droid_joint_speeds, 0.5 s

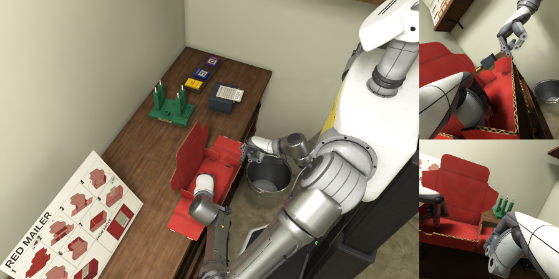R joints -9 34 -65 112 -55 -57 110, 362 -93 868, 37 29 -88, 92 -23 31, 0, tips 22 48 87, 19 52 134, 6 47 80, -11 43 71. L joints 21 47 -77 102 -2 -7 38, 438 75 834, 14 -31 -94, -40 85 -34, 0, tips 22 -48 87, 19 -52 135, 6 -47 80, -11 -43 71. Torso joints 901. Base. Camera 155 700 2014, 26 -56 -79, -90 -44 2

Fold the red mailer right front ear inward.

[0.04, -0.16, -0.02, -0.07, -0.03, -0.04, -0.10, 1.00, 0.000, 0.000, 0.000, 0.000, 0.000, 0.000, 0.000, 0.000, 0.000, 0.000, 0.000, 0.000, 0.00, 0.00, 0.00, 0.00, 0.00, 0.00, 0.00, 1.00, 0.000, 0.000, 0.000, 0.000, 0.000, 0.000, 0.000, 0.000, 0.000, 0.000, 0.000, 0.000, 0.000, 0.000, 0.000, 0.000]
